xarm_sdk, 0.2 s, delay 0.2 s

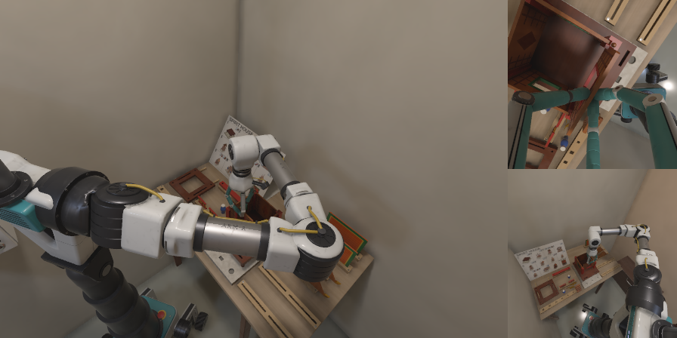R 348 -356 260, -1 -1 -100, -85 53 0, 1, tips 0 -10 199, 5 4 198, -4 4 199. Base. Camera -206 -522 1037, 70 16 -69, 29 -96 7
arm.set_servo_cartesian([348.3, -356.2, 260.4, 179.8, -0.9, -121.9])
arm.set_gripper_position(6)
arm.move_thumb(0.0, -9.7, 198.5)
arm.move_index(5.1, 3.6, 198.3)
arm.move_middle(-3.7, 3.5, 198.7)
base.move(0.0, 0.0, 0.0)

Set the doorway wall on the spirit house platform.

arm.set_servo_cartesian([347.9, -356.2, 203.7, 179.9, -0.8, -121.8])
arm.set_gripper_position(0)
arm.move_thumb(0.0, 0.3, 194.8)
arm.move_index(-6.6, -3.5, 193.0)
arm.move_middle(8.0, -4.4, 192.9)
base.move(-0.1, -0.1, 0.0)
